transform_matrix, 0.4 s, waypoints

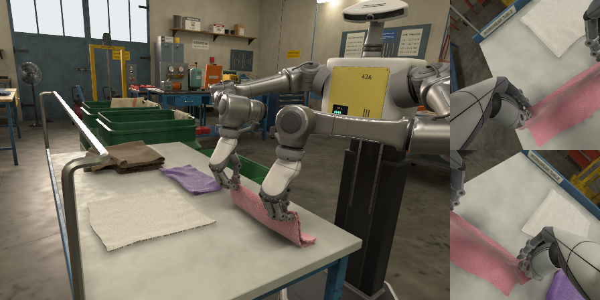R 609 -66 896, -50 1 -86, 86 -3 -50, 0, tips 18 49 132, 28 61 136, 7 61 136, -11 53 132. L 616 149 897, -51 2 -86, -86 3 51, 0, tips 19 -50 131, 26 -65 136, 7 -61 135, -12 -56 131. Base. Camera 1149 608 1236, -57 -78 -26, -81 58 4
right matrix: 0.033 0.863 -0.504 0.609 0.999 -0.029 0.015 -0.066 -0.002 -0.504 -0.863 0.896; gripper: 0.000; thumb: 0.018 0.049 0.132; index: 0.028 0.061 0.136; middle: 0.007 0.061 0.136; ring: -0.011 0.053 0.132
left matrix: -0.039 -0.860 -0.509 0.616 -0.999 0.033 0.021 0.149 -0.001 0.509 -0.861 0.897; gripper: 0.000; thumb: 0.019 -0.050 0.131; index: 0.026 -0.065 0.136; middle: 0.007 -0.061 0.135; ring: -0.012 -0.056 0.131
base: 0.000 0.000 0.000

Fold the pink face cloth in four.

right matrix: 0.032 0.806 -0.591 0.633 0.999 -0.027 0.017 -0.067 -0.002 -0.591 -0.807 0.871; thumb: 0.022 0.078 0.116; index: 0.021 0.038 0.125; middle: 0.006 0.049 0.129
left matrix: -0.039 -0.803 -0.595 0.640 -0.999 0.031 0.025 0.149 -0.002 0.595 -0.803 0.871; thumb: 0.022 -0.077 0.117; index: 0.021 -0.041 0.125; middle: 0.005 -0.051 0.130
